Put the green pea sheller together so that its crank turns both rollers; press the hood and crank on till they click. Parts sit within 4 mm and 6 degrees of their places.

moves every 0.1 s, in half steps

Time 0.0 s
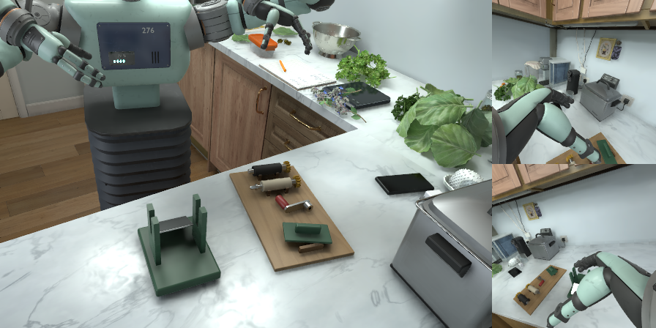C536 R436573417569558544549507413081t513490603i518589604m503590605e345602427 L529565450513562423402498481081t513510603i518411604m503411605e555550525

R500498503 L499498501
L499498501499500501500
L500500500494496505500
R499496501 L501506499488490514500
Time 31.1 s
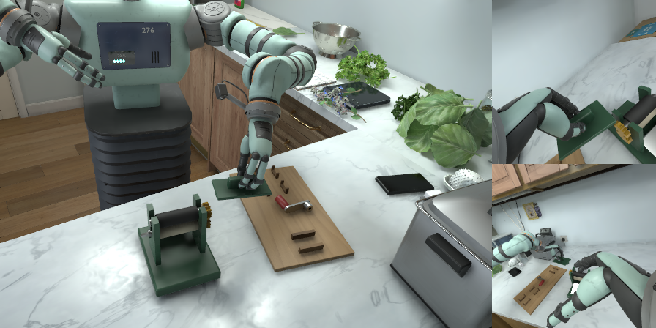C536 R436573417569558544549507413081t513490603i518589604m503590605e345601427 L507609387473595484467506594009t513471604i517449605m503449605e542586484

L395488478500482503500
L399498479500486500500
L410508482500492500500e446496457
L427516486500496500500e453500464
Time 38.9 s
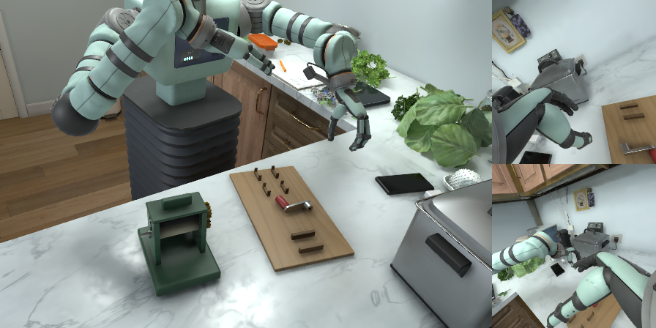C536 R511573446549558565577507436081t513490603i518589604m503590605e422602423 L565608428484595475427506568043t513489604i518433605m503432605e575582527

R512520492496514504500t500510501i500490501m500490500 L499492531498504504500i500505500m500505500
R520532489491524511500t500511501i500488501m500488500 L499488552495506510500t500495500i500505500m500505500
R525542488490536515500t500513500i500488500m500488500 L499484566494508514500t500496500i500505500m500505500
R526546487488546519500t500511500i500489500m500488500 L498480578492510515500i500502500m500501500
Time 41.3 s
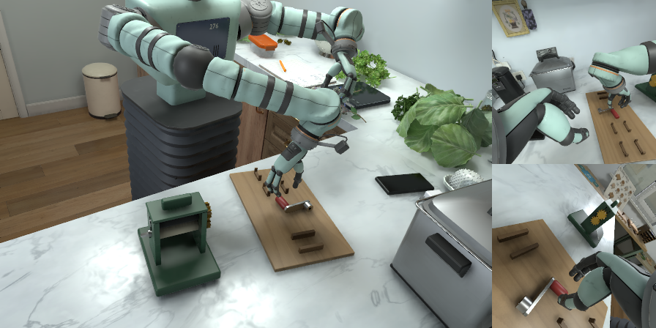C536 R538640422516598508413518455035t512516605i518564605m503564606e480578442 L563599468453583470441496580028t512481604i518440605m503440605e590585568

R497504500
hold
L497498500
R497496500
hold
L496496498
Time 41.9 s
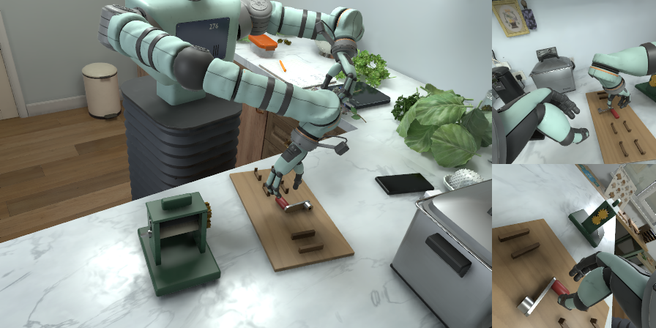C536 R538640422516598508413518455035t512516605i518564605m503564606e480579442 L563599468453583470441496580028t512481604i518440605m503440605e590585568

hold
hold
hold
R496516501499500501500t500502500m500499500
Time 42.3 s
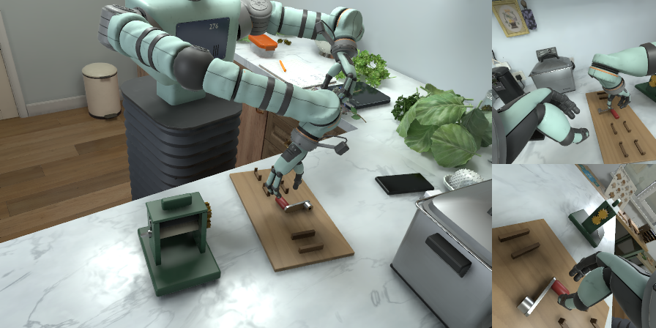C536 R538641422516598508413518455035t512516605i518564605m503564606e480579442 L562599468453583470441496580028t512481604i518440605m503440605e590585568

R494536503t501508499i500496500m500497499
R494538503t500503500i500498500m500497500
R496534501500498500500t501505499i500497500m500498499
R496524501t501512497i500492499m500495499
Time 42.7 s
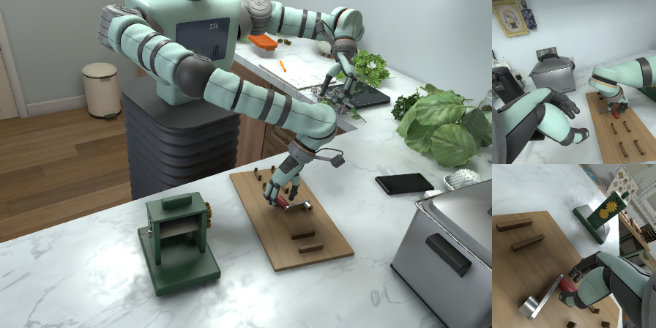C536 R538649422515599508413517454027t513521604i518561605m504561605e481584443 L562599467453583470441496580028t512481604i518440605m503440605e590585568

R496514501t500498500i500499500m500499500
R497506503
hold
hold
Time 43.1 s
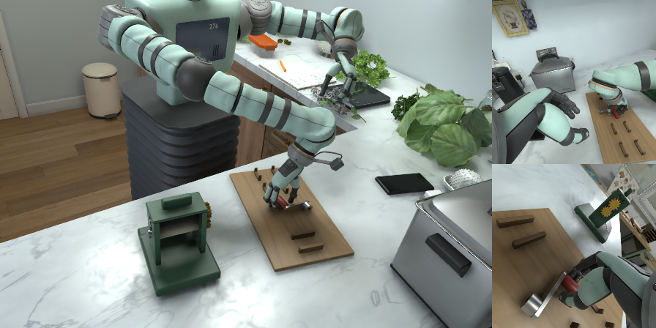C536 R538651422515599508413517454028t513519604i518559605m504560605e481585444 L562599468453583470441496580028t512481604i518440605m503440605e590585568

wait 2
Ri500502501
R494496500
R493494501
hold
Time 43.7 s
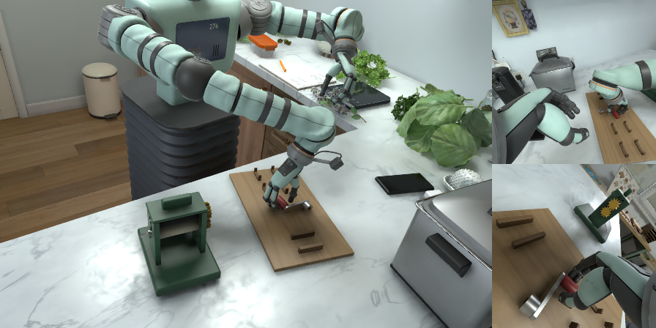C536 R538650422515599508413517454029t513518604i518561606m504560605e481585443 L562599468453583470441496580028t512481604i518440605m503440605e590585568

hold
R496498501t500502500i500496499m500498500
R496500501t500504500i500493499m500495500
Rt500504500
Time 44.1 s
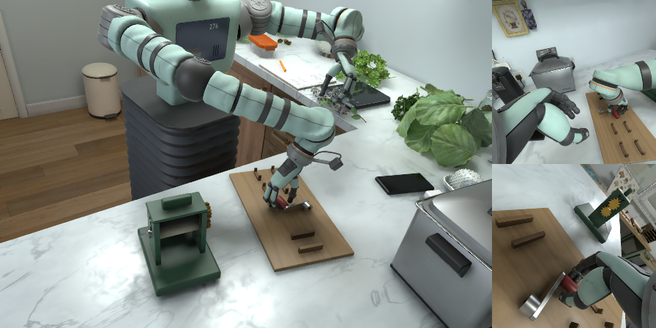C536 R538651422515599508413517454023t513521604i518556605m504557605e481585443 L562599468453583470441496580028t512481604i518440605m503440605e590585568

Rt500504500i500495500m500495500
Rt500504500i500496500m500495500
Ri500496500m500495500
Rt500499500m500497500
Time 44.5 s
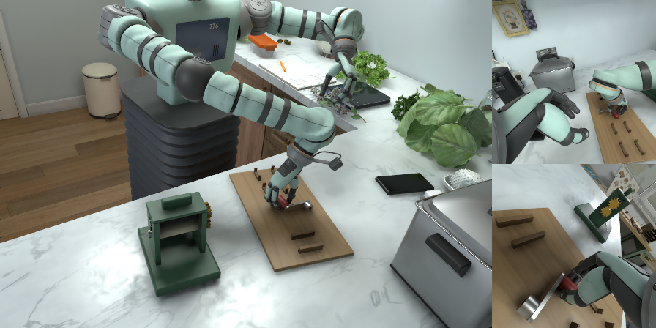C536 R538651422515599508413517454017t513523605i518553605m503552606e481585443 L562599468453583470441496580028t512481604i518440605m503440605e590585568

Rt500506499i500497499m500499499
Rt501513496i500494497m500498498
Rt502518495i499491497m500496498
hold
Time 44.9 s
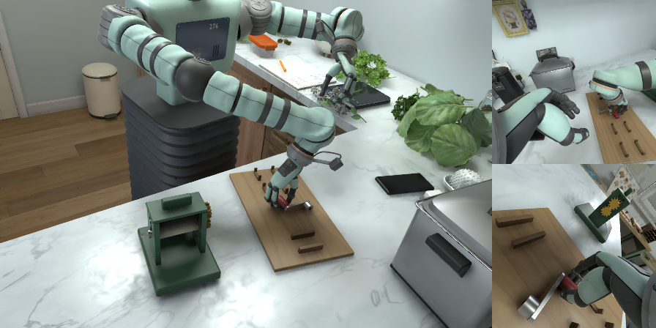C536 R538651422515599508413517454015t513525604i518552605m503553605e481585443 L562599468453583470441496580028t512481604i518440605m503440605e590585568

Rt501516495i499490497m500494498
R496494501t501515495
R496488501i500489496
R497478500
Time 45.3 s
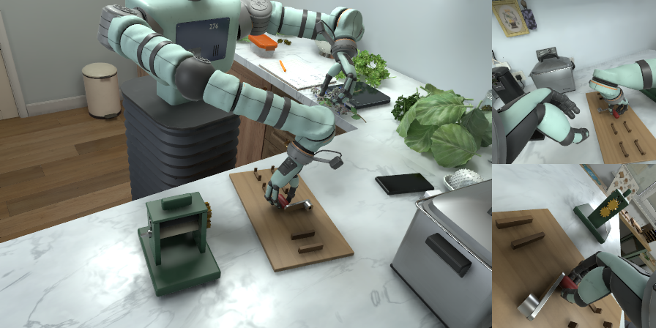C536 R538649422515599508413517454015t513525604i517552605m503552605e481585443 L562599468453583470441496580028t512481604i518440605m503440605e590585568

R496464498
R493446498500498500500
R489430497500494500500
R477430484500484503500e475458479
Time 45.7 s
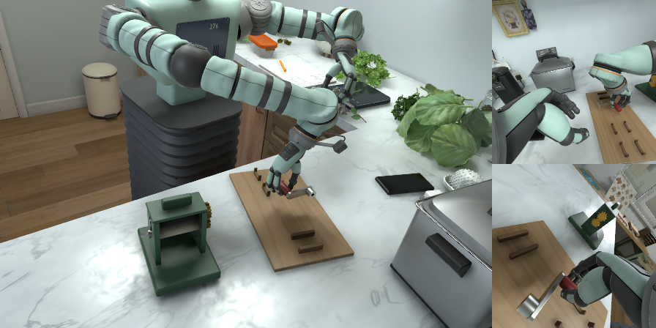C536 R536638421514599508415516450015t513525604i518552605m503552605e479577441 L562599468453583470441496580028t512481604i518440605m503440605e590585568

R463436469498472504500
R456442459497458506500
R454444456494448505500
R452446457493442507500
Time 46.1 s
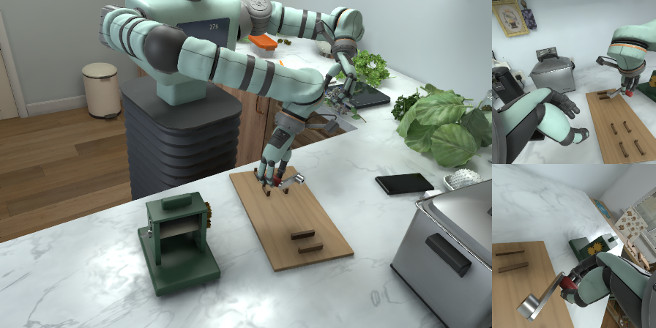C536 R527625412508599508436511424015t513525604i518552605m503552605e467566433 L562599467453583470441496580028t512481604i518440605m503440605e590585568

R452448457493440507500
R452450457491440505500
R451452456491442505500
R449454454491442503500e412486475
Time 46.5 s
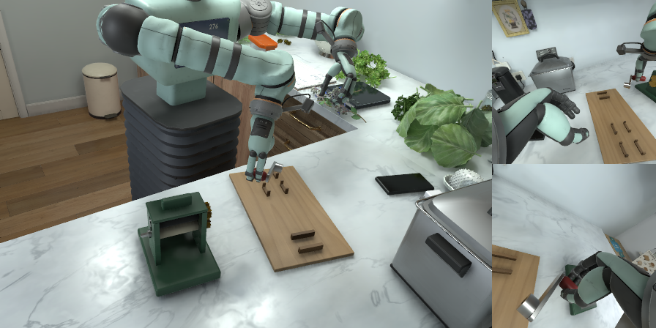C536 R517615402501600503476503403015t513525604i518552605m503552605e450557427 L562599468453583470441496580028t512481604i518440605m503440605e590585568

R448454456490440501500e405490479
R447456454490440501500e401496485
R447460454492440500500e400500492
R445464453492442497500
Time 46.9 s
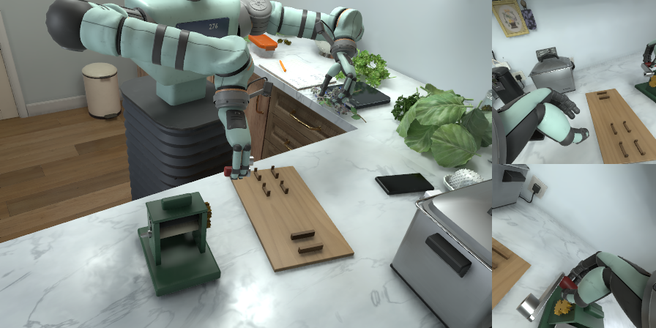C536 R506607391501600496522496402015t513525604i518552605m503552605e428556424 L562599467453583470441496580028t512481604i518440605m503440605e590585568

R444466451492442497500
R444472451492448497500
R447478451494456497500 L499498501
R459486462497470497500
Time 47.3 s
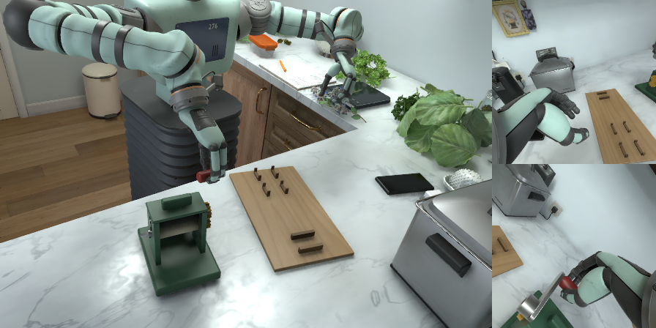C536 R494602380505600493555491417015t513525604i518552605m503552605e409558425 L562599467453583470441496580028t512481604i518440605m503440605e590585568

R471492475497482497500
R485494490
R496496498
R500496503500500500500
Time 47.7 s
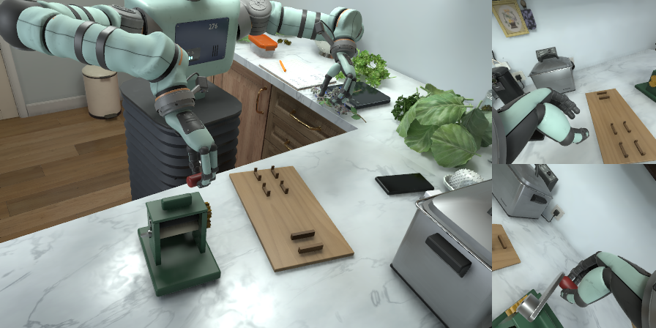C536 R491601377507599492559490420015t513525604i518552605m503552605e405559426 L562599467453583470441496580028t512481604i518440605m503440605e590585568

hold
B501500499
B505495489
B513487473
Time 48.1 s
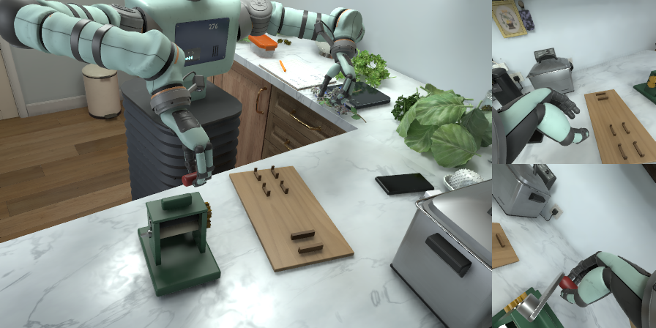C536 R488600376506599491558489419015t513525604i518552605m503552605e403559426 L561599464452583470443496582028t512481604i518440605m503440605e591585565

B522479456
B527474447
B527473446
B523478454
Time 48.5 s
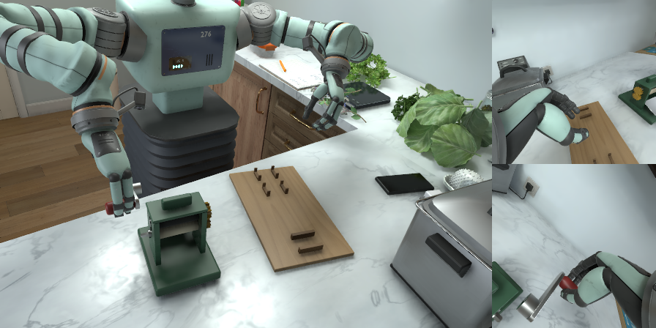C536 R460603355505600492544490411015t513525604i518552605m503552605e385559421 L545600431448583479456495590028t512481604i518440605m503440605e591585530

B515485468
hold
hold
hold
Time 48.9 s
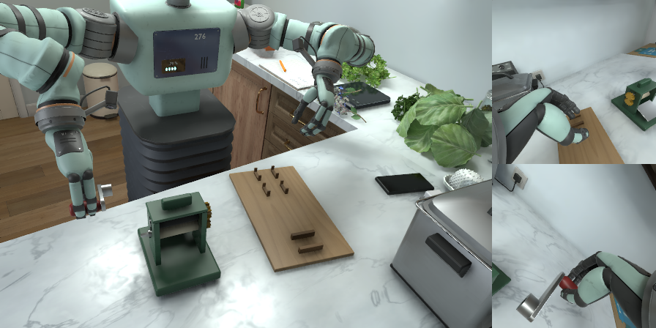C536 R452600355505599490541489409015t513525604i518552605m503552605e377558421 L540599428448583480459496591028t512481604i518440605m503440605e590585520

hold
hold
hold
Rt500516495
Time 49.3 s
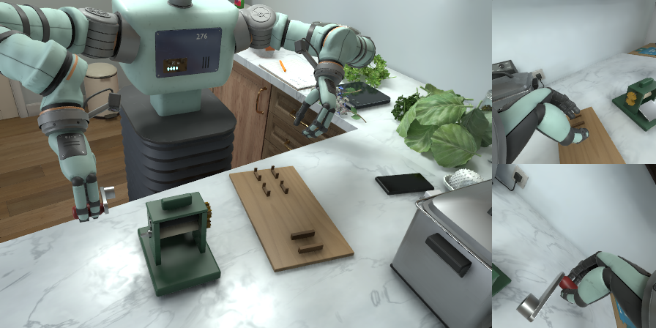C536 R452602353505600491541490409015t513525604i518552605m503552605e378559420 L541600426448583481459495591028t512481604i518440605m503440605e590585519

hold
hold
hold
R501508501 L492508494501500504500
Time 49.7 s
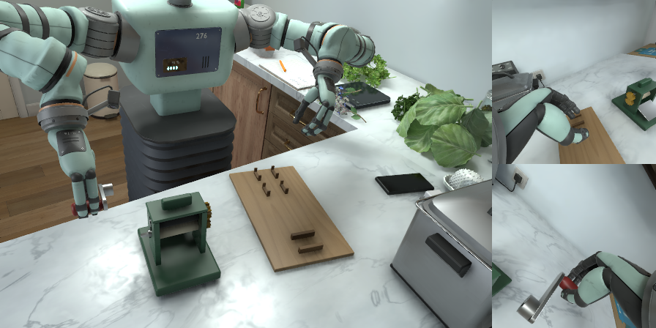C536 R452601355505599490541489409015t512525604i518552605m503552605e378559420 L540599427447583480459496591028t512481604i518440605m503440605e590585519

R501526499 L479520481504500507500
R501544499500500497500 L467534468507498513500
R503560503 L455544460506498519500
R505574506500500497500 L442554453508498523500
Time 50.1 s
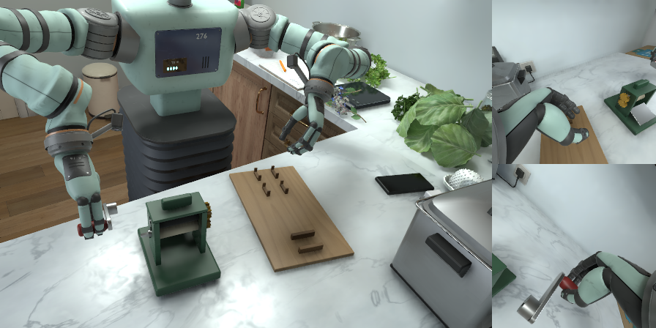C536 R453613354506599491541489409015t512525604i518552605m503552605e378562419 L532608419438577484460486591028t512481604i518440605m503440605e586590511

R510582507500500494500 L435562448510496526500
R515576510 L431566444512494527500
R519562512 L430566442512492527500
R524538514 L430564445509492524500
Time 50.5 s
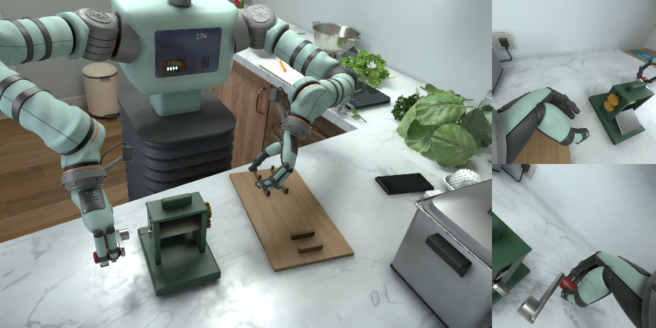C536 R457629356508599491541488409015t512525604i518552605m503552605e380569417 L516623406424564488461470587028t512481604i518440605m503440605e576601498

R521518514 L430562448508494520500
R512504510 L432554454505496514500
L438542462503496509500
L451528474
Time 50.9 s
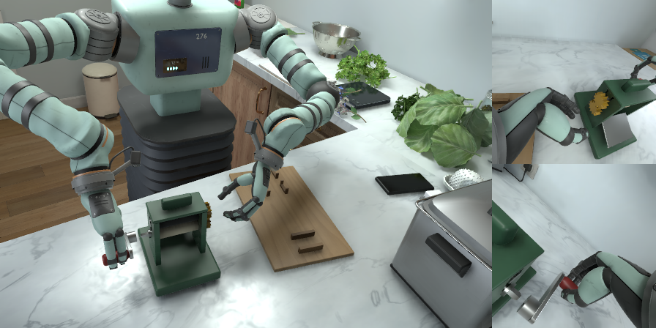C536 R459631357508599491540488409015t512525604i518552605m503552605e381571416 L502634396419557489462462584028t512481604i518440605m503440605e564609488

L469514485
L486504494
hold
L501498504
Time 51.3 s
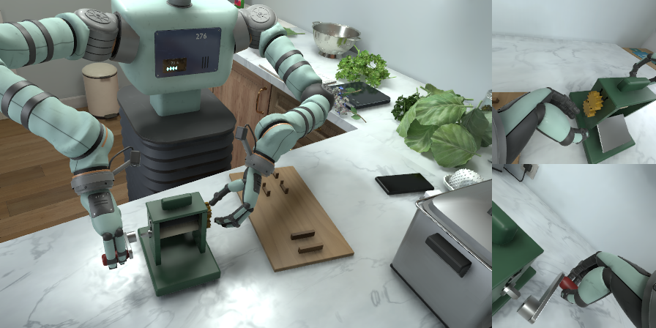C536 R459631357508599491540488409015t512525604i518552605m503552605e381571416 L499635394419557488461463584028t512481604i518440605m503440605e560610485

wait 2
L500496503
hold
R503496503 L503494503
hold
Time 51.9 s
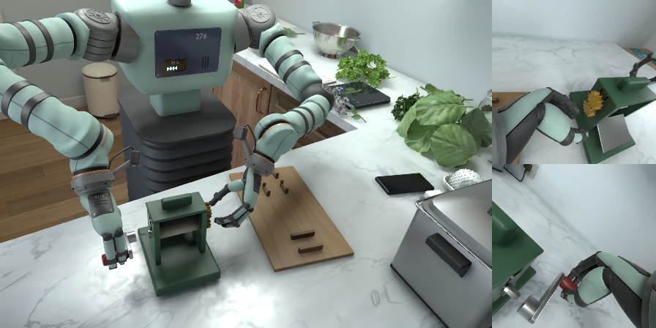C536 R459631357508599491540488409015t512525604i518552605m503552605e382571416 L499635394419557488461463584028t512481604i518440605m503440605e560610485

L501496504
hold
Rt502516495i499490497
L496498501
R501498501501500501500 L489498500
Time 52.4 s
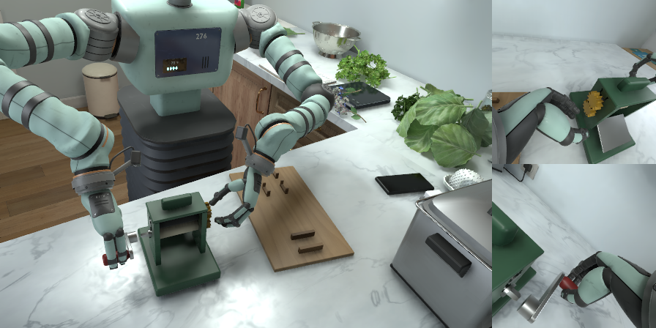C536 R459631357508599491540488409015t512525604i517552605m503552605e382571416 L499635394419557488461463584028t512481604i518440605m503440605e560610485

R503498503503500503500 L485498498
R507496505 L487498498
R510496507 L492498500
R511496509 L494496500
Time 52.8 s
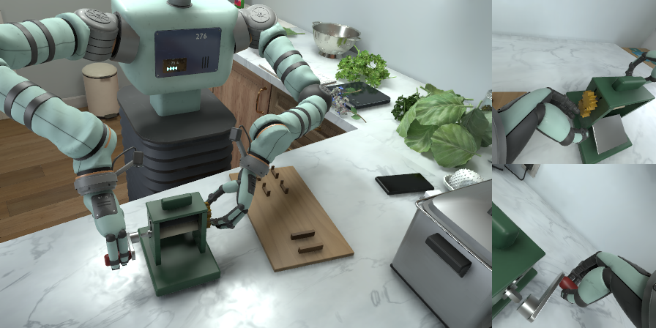C536 R460631357507599492541490409015t512525604i517552605m503552605e383571415 L496636393419557488461463584028t512481604i518441605m503440605e558610484

R510494507499500499500 L496496501
R505492506494500497500
R503492506493500495500
R501492507494500497500
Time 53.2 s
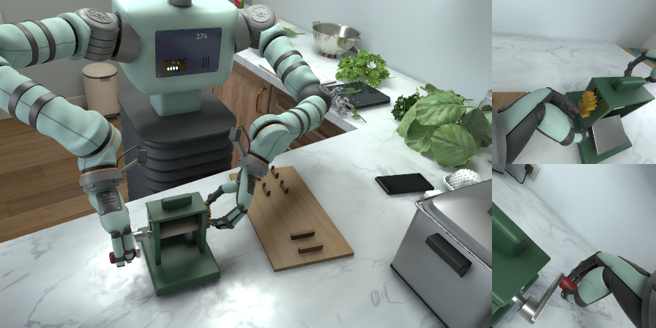C536 R462630358509599489540487410015t512525604i517552605m503552605e383571415 L496636393419557488461463584028t512481604i517441605m503440605e557610484

R501496507500500500500
R501502504506500503500
R503504500510500505500
R504504499513500505500 Li501499501
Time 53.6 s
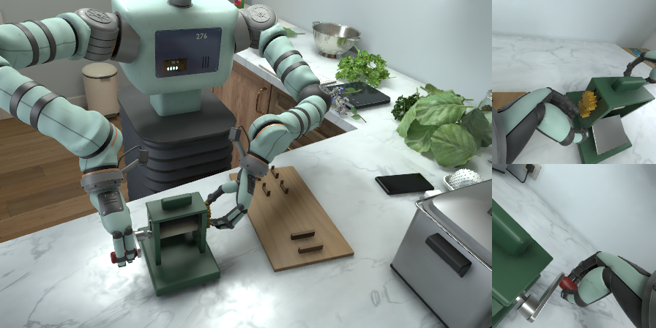C536 R462631358507599492541490409015t512525604i517552605m503552605e384571415 L496636393419557488461463584028t512481604i517441605m503440605e557610484

R504500499508500503500
R503494503500500500500
R503492506493500498500
R501492507 Li501498500
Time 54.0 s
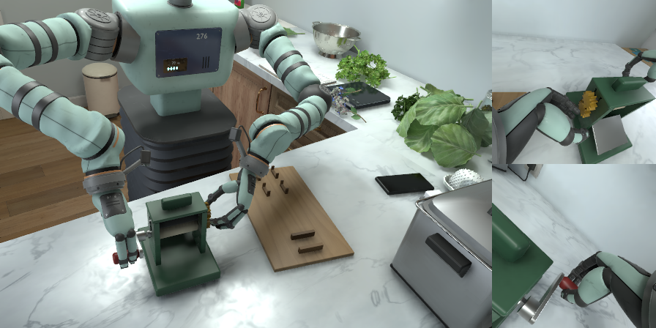C536 R463631358507600494541492409015t512525604i517552605m503552605e385571414 L496636393419557488461463584028t512481604i518441606m503440605e558610484

R501494507496500498500
R504496507499500499500
R504498504
hold
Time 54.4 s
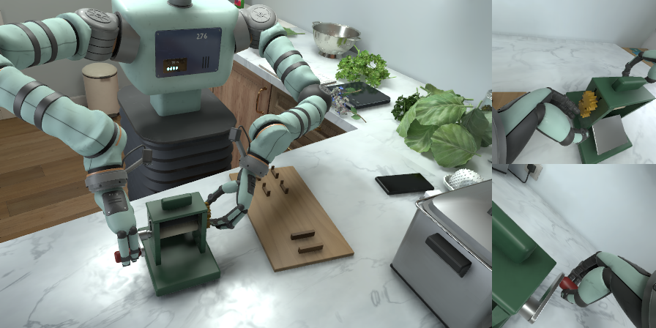C536 R464631359507599492541490409015t512525604i517552605m503552605e385571414 L496636393419557488461463584028t512481604i518441605m503440605e558610484

hold
Li501497500
hold
Rt501508498i500495498m500497499 L496496501
R501494504t499500500i500499500m500499500 L497498500i500498501
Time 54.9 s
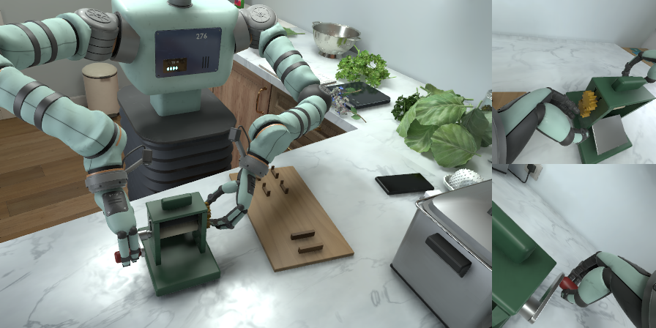C536 R464631359507599493541490409015t512525604i517552605m503552605e385571414 L496636393419558488461463584028t512481604i518441605m503440605e557610484

Rt500499500i500501500m500501500
Rt500499500i500502500m500502500 L497496500i500497501
R500490503t501498500i500502500m500503500
R498480504t501498500i500503500m500503500 Li501496501
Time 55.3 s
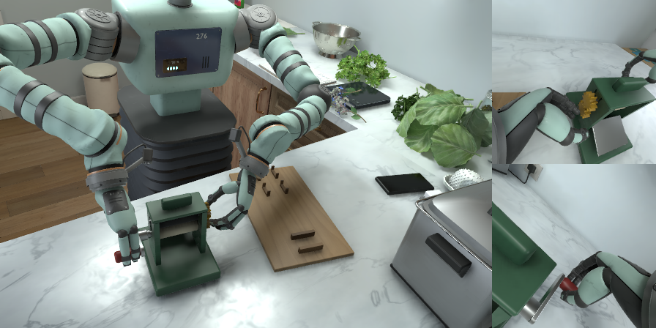C536 R464630359507599493541490409019t511523604i517554605m503555605e385571414 L496636392419557488461463584027t512481604i517442605m503440605e557610483

R494476511t501496500i500505500m500505500 Li501495501
R491474519
R485480525509500492500i501503500
R480492532525500477500
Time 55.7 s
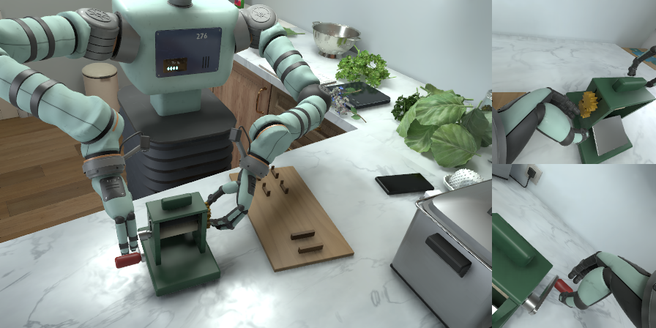C536 R462626363510599495541491409027t512519604i517559605m503559605e381568416 L496636392419557488461463584028t512481604i518442605m503440605e557610483

R473508533535502465500i501501500 Li501494501
R466522534543502458500
R468532530548502455500m501500500
R478538526548504452500 L496498501
